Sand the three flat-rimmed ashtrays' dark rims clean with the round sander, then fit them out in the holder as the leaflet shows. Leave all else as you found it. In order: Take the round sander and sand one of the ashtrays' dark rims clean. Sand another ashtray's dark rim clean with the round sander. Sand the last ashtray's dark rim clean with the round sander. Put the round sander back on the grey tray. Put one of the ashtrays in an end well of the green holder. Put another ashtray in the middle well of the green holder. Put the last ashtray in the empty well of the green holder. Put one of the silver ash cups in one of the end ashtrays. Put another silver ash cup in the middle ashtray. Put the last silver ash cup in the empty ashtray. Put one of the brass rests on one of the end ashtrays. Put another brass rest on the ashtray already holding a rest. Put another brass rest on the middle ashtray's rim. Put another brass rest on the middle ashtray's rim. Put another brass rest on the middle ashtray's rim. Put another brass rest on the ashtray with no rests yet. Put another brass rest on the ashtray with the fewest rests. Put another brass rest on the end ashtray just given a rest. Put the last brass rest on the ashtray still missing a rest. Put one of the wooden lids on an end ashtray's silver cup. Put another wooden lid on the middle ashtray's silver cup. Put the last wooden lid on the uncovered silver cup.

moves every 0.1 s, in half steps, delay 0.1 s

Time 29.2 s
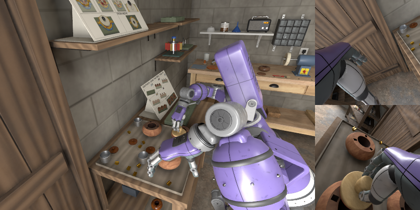C529 R530661462500600501438500422027t514523624i524566625m505564625r490543556e603630523 L507599332500600500597500476096t515512623i521394624m504394625r487393622e553607283

R584506549
R548506583
R497506596
R447506588
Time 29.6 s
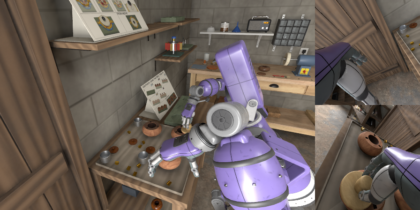C529 R546661469500600500438500422027t514524624i524566625m505565625r490543556e625616523 L508598331500600500597500476096t515512623i521394624m504394625r487393622e553607283

R415508546
R401508500
R419506451
R453506414
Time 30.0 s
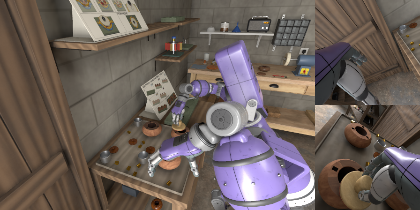C529 R532661479500600500438500422027t515523624i524566625m505564625r490543556e613625524 L508598332500600500597500476096t515512623i521394624m504394625r487393622e553607283

R501506405
R550506418
R583506455
R598506504
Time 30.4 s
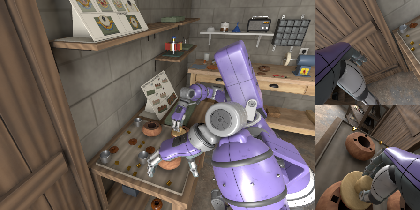C529 R533661461500600501438500422027t514524624i524566625m505565625r490543556e602632523 L507599332500600500597500476096t515512623i521394624m504394625r487393622e553607283

R582508550
R547506586
R497506596t504525492
R447506585
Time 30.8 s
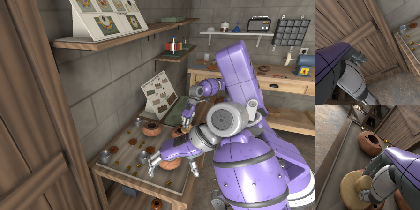C529 R546661469500600500438500422027t514524624i524566625m505565625r490543556e625615523 L508598331500600500597500476096t515512623i521394624m504394625r487393622e553607283

R415508549
R401508500
R419508451
R453506414
